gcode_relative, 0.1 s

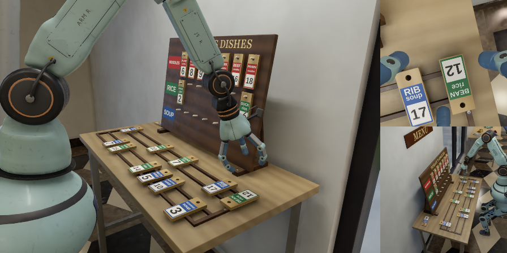R 466 -165 878, 36 -15 -92, -68 -72 -15, 84, tips 0 -50 147, 43 24 146, -43 25 146. Base. Camera -85 -668 1201, 54 79 -29, 82 -57 1

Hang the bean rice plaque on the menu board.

G91 G1 X-1.5 Y-5.8 Z-11.9 A3.3 B2.8 C-7.8 S83.8
